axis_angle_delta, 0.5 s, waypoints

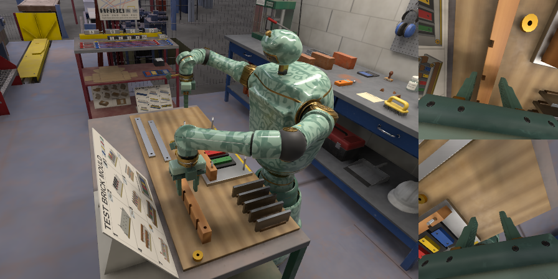R 424 -301 992, 0 0 -100, -30 -95 0, 46. L 598 228 931, 0 1 -100, -100 1 0, 46. Base. Camera 818 854 1564, -35 -76 -54, -92 39 5

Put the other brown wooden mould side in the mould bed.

right position: 0.0 0.0 0.0; rotation: 0.03 -0.72 0.69 0.2
left position: -0.1 -0.1 -2.4; rotation: -0.53 -0.82 0.20 0.1
